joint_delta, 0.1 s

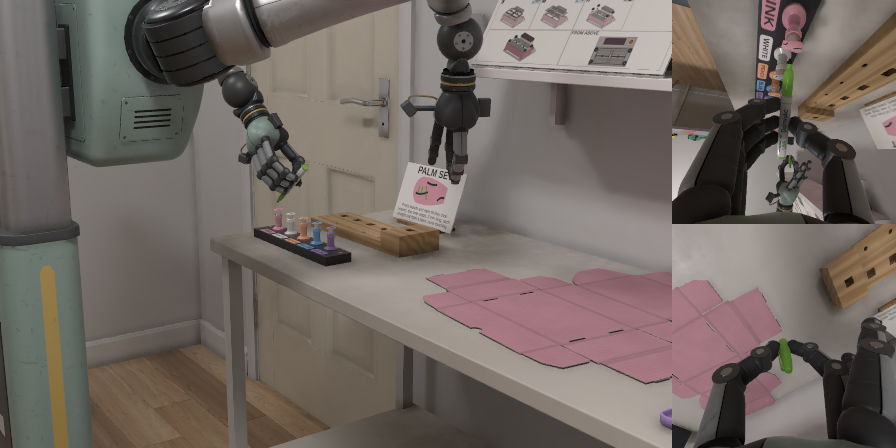R joints 114 38 -114 96 -73 17 87, 574 -211 182, 6 9 -99, 49 86 10, 5, tips 0 -12 144, 23 89 140, 0 10 146, -23 78 145. L joints 107 68 -123 125 -34 13 -22, 456 148 129, 12 -66 -74, 98 19 -1, 6, tips 0 13 144, 23 -11 146, 0 -11 146, -23 -11 146. Torso joints 687. Base. Camera -445 -1340 448, 55 80 -23, 83 -56 -1

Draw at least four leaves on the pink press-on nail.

R500500500500500500500495t500530481i500501499m500455464 L492508499493513510487494t500469481i500519491m500519491r500519491 B500500500
